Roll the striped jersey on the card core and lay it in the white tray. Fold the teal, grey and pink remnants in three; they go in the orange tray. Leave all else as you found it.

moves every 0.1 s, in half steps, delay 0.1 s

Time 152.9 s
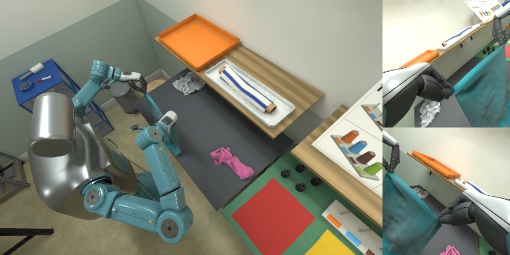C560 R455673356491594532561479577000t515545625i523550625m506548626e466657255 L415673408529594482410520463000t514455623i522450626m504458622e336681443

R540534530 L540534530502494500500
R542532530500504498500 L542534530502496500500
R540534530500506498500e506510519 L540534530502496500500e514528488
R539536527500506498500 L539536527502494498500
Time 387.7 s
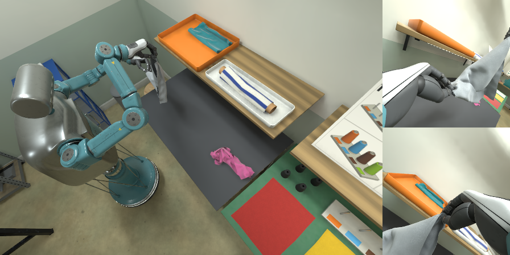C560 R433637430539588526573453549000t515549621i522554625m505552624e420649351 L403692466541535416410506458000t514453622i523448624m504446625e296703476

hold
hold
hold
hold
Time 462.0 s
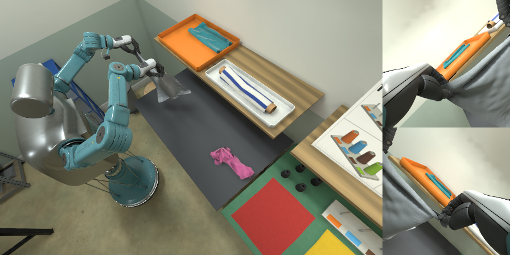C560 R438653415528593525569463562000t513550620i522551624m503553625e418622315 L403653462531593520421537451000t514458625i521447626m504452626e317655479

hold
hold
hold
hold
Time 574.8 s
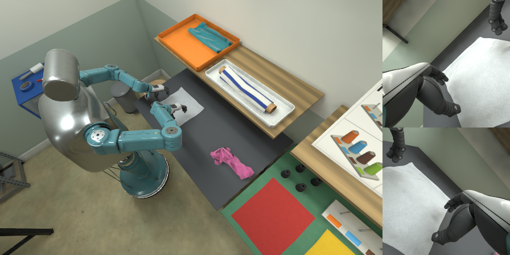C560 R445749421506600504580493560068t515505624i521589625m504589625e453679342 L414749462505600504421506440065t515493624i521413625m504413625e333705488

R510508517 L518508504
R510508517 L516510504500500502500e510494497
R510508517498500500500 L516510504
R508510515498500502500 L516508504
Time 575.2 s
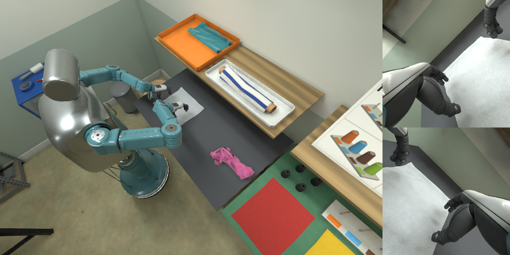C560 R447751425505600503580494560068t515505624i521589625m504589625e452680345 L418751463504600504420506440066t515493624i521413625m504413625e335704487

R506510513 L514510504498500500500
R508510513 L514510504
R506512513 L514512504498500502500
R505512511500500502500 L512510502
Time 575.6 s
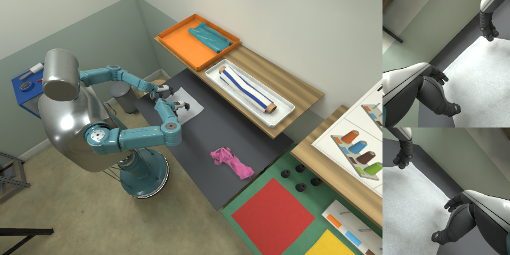C560 R448753428504600502580496560068t515505624i521589625m504589625e451681347 L421753464504600503420505440066t515493624i521413625m504413625e337705486

R505512509 L512510502
R505512509 L510512501
R505512509498500500500 L508512501500500502500
R503512508 L506512501
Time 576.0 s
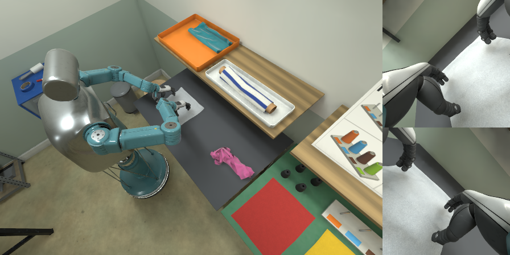C560 R449755430503600502580497560068t515505624i521589625m504589625e450682349 L423755464503600502420504440066t515493624i521413625m504413625e338705484

R503512506500500502500 L506512501
R501514504 L506516501
R501516504 L506516501
R501520504 L504518501
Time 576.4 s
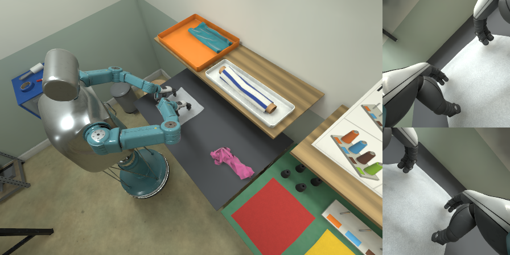C560 R450758431502600501580498560068t515505624i521589625m504589625e450684350 L425758464502600502420503439066t515493624i521413625m504413625e339706483

R501520504 L504520501
R501520504 L504520499
R499518504e497504508 L502518498
R500514502 L502514500
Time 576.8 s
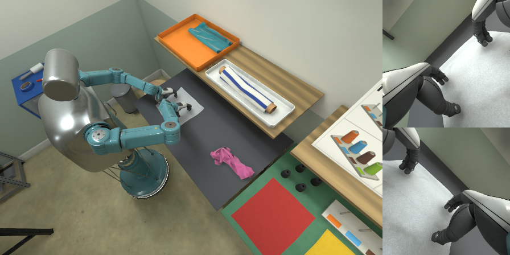C560 R450763432502600501580498560068t515505624i521589625m504589625e449686352 L426762464502600502420503440066t515493624i521413625m504413625e339708482

R500508500 L502510500
L500506500
R500502500
hold
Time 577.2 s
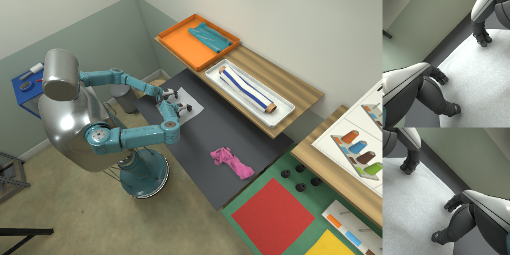C560 R450764432502600502580498560068t515505624i521589625m504589625e448687352 L426764464502600502420503440066t515493624i521413625m504413625e339708481

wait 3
R500502500 L500502500
R500506500 L500506500
R500506500 L500506500
R500506500 L500506500
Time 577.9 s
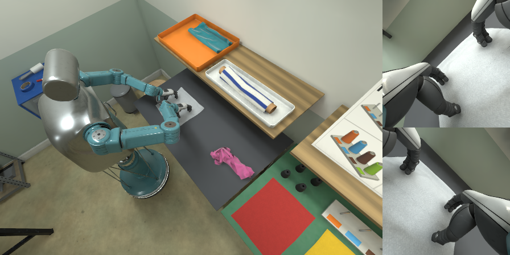C560 R450765432502600502580498560068t515505624i521589625m504589625e448687352 L426765464502600502420503440066t515494624i521413625m504413625e339709481

hold
R500506500t501500500
L500506500
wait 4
Rt502500500
hold
Lt501500501
hold
hold
L498506500500500500500
R500506500498500500500t502501501 L500506500500500502500
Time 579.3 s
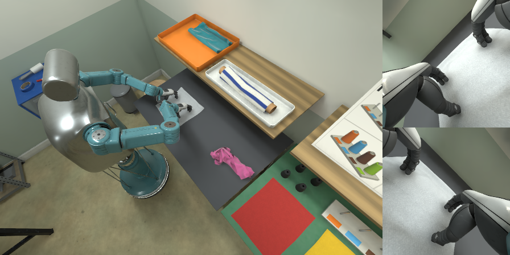C560 R450765433502600502580498560069t515504624i521589625m504589625e448687352 L426765464502600502420503440066t515494625i521413625m504413625e339708481

R500506500498500502500 L500506500498500502500t501498500i500503500m500502500
L500506500498500502500t500492500i500507500m500503500
Lt501486499i499510500m500505500
Lt501488499m500505500
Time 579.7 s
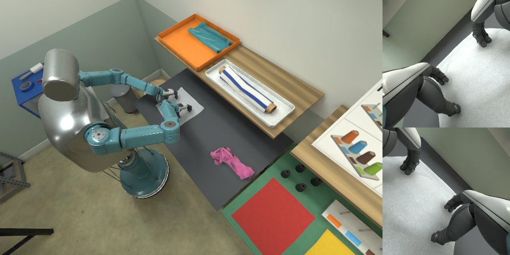C560 R450765433501600501580499560069t515505625i521589625m504588625e448687353 L426765464501600500420501440060t515491625i521417625m504414625e340708481

Rt502499500i500502500m500503501 Lt501493499i500505500m500505500
R500504500t502498500 L500506502t500502500i501500500m500501500
R502504502t502496500i500504500m500506501 L502506502t499505500i500499500
R504506503t501496499m500507500 L504506503t499512500i500491500m500494500
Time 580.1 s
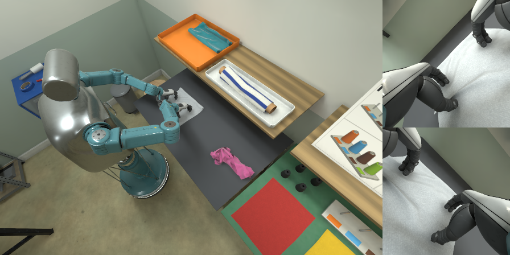C560 R450765433501600500580499560071t516504625i521590625m504589625e448687353 L426765465501600501420501440048t516483624i521421625m504418625e340708481

R506506503t500495499i500503500m500508500 L504506503t499506500i500497500m500500501
R506506503t500495499i500503500m500509500 L503506504t500510500i500491500m500494501
R506504503t500495500i500502500 L503506504t500505500i500495500m500498501
R506504503t500494500i500503500m500509500 L505506505t500511500i500489500m500490500
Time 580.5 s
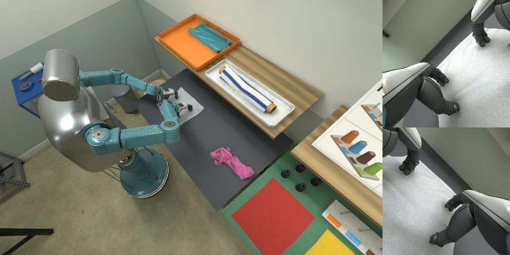C560 R451765433501600501580499560080t516499624i521594625m504594625e448687353 L427765465501600501420501440061t515492624i521415625m504417625e340708481

R506506503t499498500 L505506505t500505500i500494500m500493500
R506506503t499498500i500504500m500509499 L505506505t500509499i501490499m500487500
R504504503t499498500i500504500m500509499 L503504504m500489500
R503504504t499497500m500508500 L503504504t501512499i501488499m500483500
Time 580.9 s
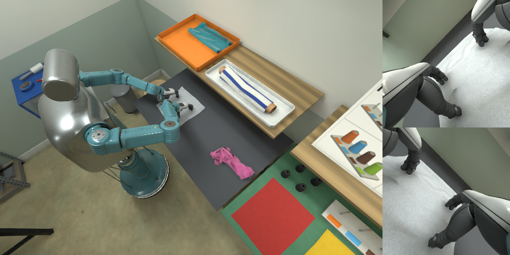C560 R452765434501600501580499560090t516494624i521598625m504601625e448687353 L428765466501600501420501440077t515500624i521406625m504409625e341708481

R506504503t499497500i500502500m500506500 L505504505t500504500i500498500m500489500
R506506503t499496499i500503500m500504500 L505504505t500504500i499498500m500486499
R506506503t499495498i500504499m500504500 L505504505t500500501i499501501
Rt499495498i500504499 L505504505t500504500i500495500m500486499
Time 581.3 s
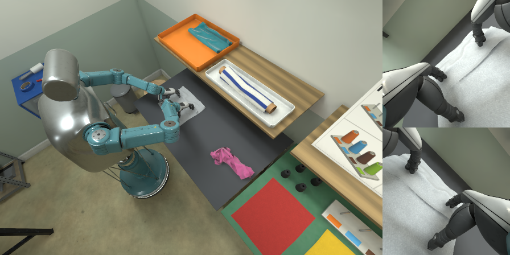C560 R453765435501600501580499560096t515491624i521603625m504607625e448687354 L429765466501600500420501440095t515508624i521400625m504395624e341708480

R504506501 L505502505t500504499i500496499
Ri500501500m500501500 Lt500504499i500496499m500495500
Rt500501500i500499500 Lt500503499m500499500
Rt501502501m500500501 Lm500503500
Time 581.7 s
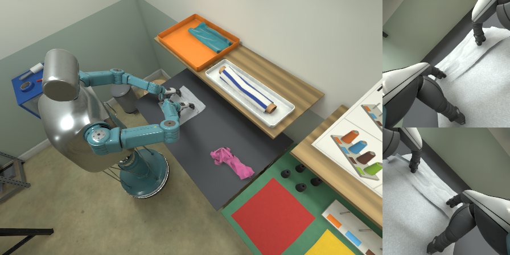C560 R453765435502600501580498560096t515487622i521606624m504608625e448687354 L429765467501600500420501440096t515512623i521394624m504385624e342708480

Rm500499500 Li500501501m500505501
Lt500499501m500506501
Rt501502501m500498500 Lm500506501
Rm500498501 L500502500m500506501
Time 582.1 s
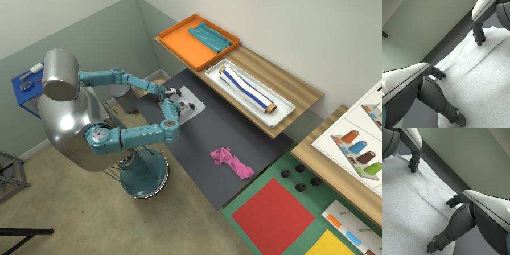C560 R453765435501600501580498560096t515488623i521605624m504608625e448687354 L429765467501600500420501440096t515512623i521395624m504389624e342708480

Rm500497501 Lm500506501
Rt500502500 Lm500506501
R500506500m500497501 Lm500506501
Rt500503500m500496501 Lm500506501
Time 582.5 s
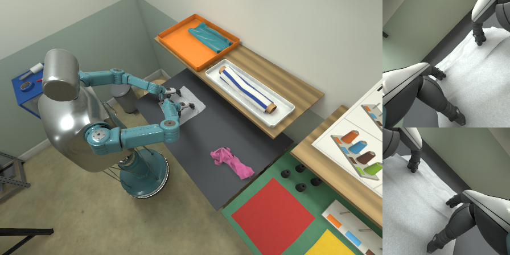C560 R453765435501600501580498560096t515488623i521605624m504607625e448687354 L429765467501600501420501440096t515511623i521395624m504393625e342708480

Rt500502501
Rm500496501
Rm500496501
Rt501501500m500496501
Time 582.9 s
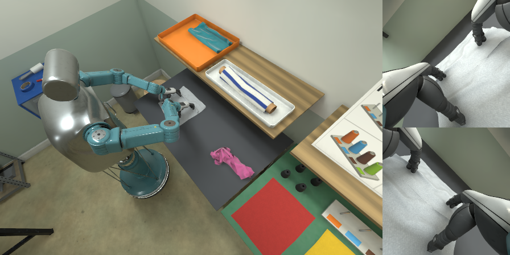C560 R453765435501600501580498560096t515490624i521605624m504606625e448687354 L429765467501600501420501440096t515511623i521395624m504394625e342708480

hold
Lm500504501
Rm500495501
hold
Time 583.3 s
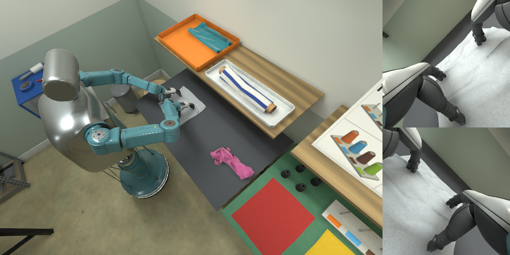C560 R453765435502600501580498560096t515490623i521605624m504606625e448687354 L429765467501600501420501440096t515511623i521395624m504395625e342708480

Rt501502500 Lm499504501
hold
Rt500503500m500495501
Rt500503500
hold
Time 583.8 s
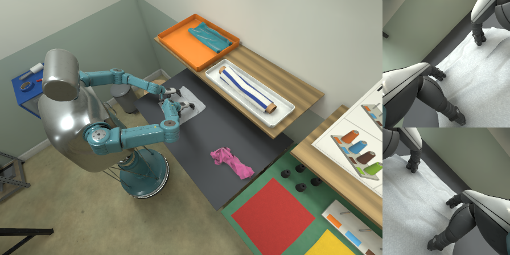C560 R453765435502600501580498560096t516492623i521605624m504606625e448687354 L430765467501600501420501440096t515511623i521395624m504395625e342708480

Rm500494500 Lm500504501
hold
Rt500501501m500494501
Rt500502501m500496501
hold
Rt500501500
Rm500497501 Lm501503500
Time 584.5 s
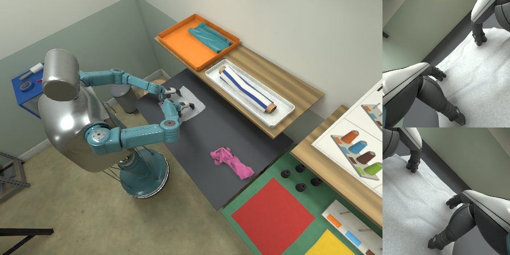C560 R453765435502600501580498560096t516493623i521605624m504604625e448687354 L429765467501600501420501440096t515511623i521395624m504395625e342708480

hold
Rm501498501
hold
hold
Lm500503501
Rm500498501
hold
Rm500499500
hold
hold
Lm499502500
hold
Rm500499501
Lm500502501
Rm500500501
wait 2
Rm501500500
hold
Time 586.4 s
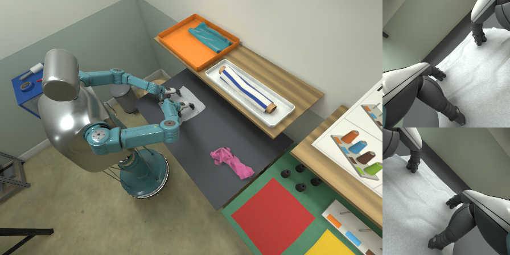C560 R453765435502600501580498560096t516494623i521605624m504604625e448687354 L429765467501600501420501440096t515511623i521395624m504395625e342708480

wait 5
R500502498t499508502i500493501m500497500 L500500502t500498501i500507501m500504500
R500496498t499506501i500491501m500491500 L500494502t500492501i500509501m500509500
R500490500m500490500 L500488500t500490501m500511500
R500482500i500496500m500495500 L500482500t500494501i500505500m500505500
R500480500t500505500i500495500m500499500 L500480500t500498500i500502500m500503500
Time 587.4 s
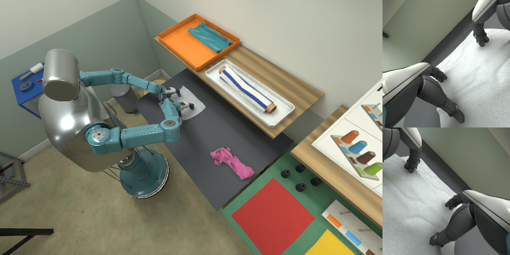C560 R453764435501600501580499560081t515500625i521596625m504596625e448686354 L429763467501600500420501440085t515504624i521404625m504404625e342707481

R500480500t501517500i499488501m500495500 L500480500t500498500i500504500m500504500
R498484500t500503500i500496500 L500484500t500494499i500509500m500510500
R498486498t500504500i500494500m500490500 L498486500t500493499i500513500m500512500
R497490494500500498500t500505499i500491499m500488500 L494488499502500498500t500491499i500512500m500512500
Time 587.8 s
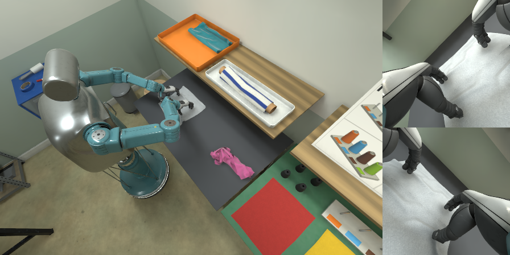C560 R453760435501600501580499560066t515509625i521588626m504591625e449684353 L429760467501600500420501440072t515499625i521411625m504411625e342706482

R493490491t500509500i500489500m500488500 L490490497t500490500i500512500m500512500
R489490488t500510500i500490500m500489500 L486492496t500489500i500505500m500505500
R490490487t500510499i500493499m500496499 L484492496t500489500i500505500m500505500
R488492484502500500500t500499500i500498500m500499500 L480492495500500498500t500493499i500505499m500503499
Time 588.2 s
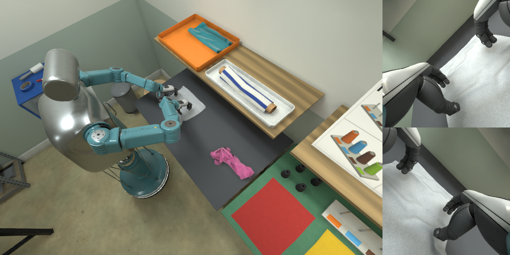C560 R452757433502600501580498560044t515517625i521576625m504577625e450683351 L427757466501600501420502440048t515487625i521424625m504423625e340706483

R484494482t500499500m499500500 L478492495t500501500i500502500m500502500
R485494478500500498500t501511498i500492499m500494499e506492487 L479494493t500498500m500501500
R483494480t500502500i500499500m500498500 L478494495502500500500t500489498i500506499m500504499
R483494478t500507499i500496499m500498500 L477494493t500498500i500499500m500501500
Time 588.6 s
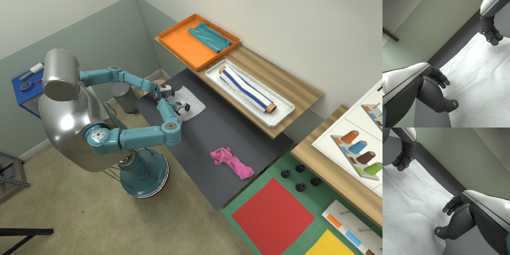C560 R449756429503600502580497560034t516523624i521571625m504574625e451682347 L423756465503600502420503440042t515482624i521426625m504425625e336706485

R483494478t499495501i500504501m500501501 L475494493t500501500
R483494478 L474496495500500498500i500496501m500498501e483496510
R485496478500500500500 L474496495
R485496478502500498500 L474494495
